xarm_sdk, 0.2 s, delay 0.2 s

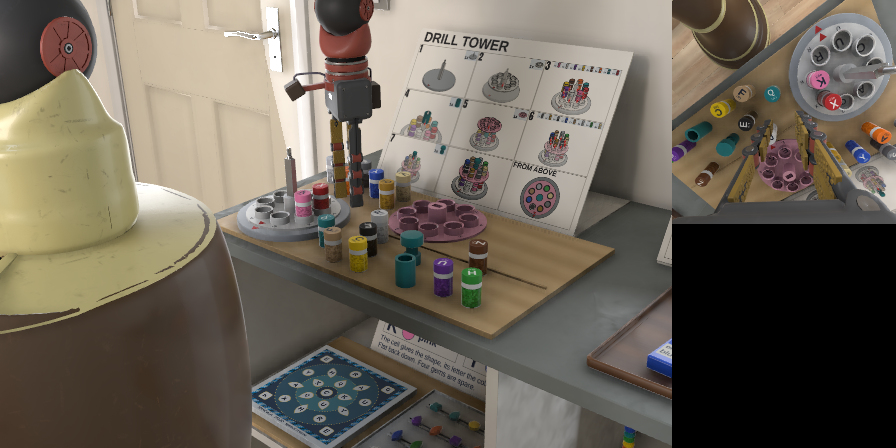R 553 99 91, 0 0 -100, 51 86 0, 36. Base. Camera -297 -745 550, 64 66 -40, 71 -71 -5
arm.set_servo_cartesian([552.8, 98.8, 90.8, -179.8, 0.1, 149.1])
arm.set_gripper_position(231)
base.move(0.0, 0.0, 0.0)

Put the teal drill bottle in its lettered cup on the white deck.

arm.set_servo_cartesian([534.6, 101.8, 92.2, -179.8, 0.1, 149.1])
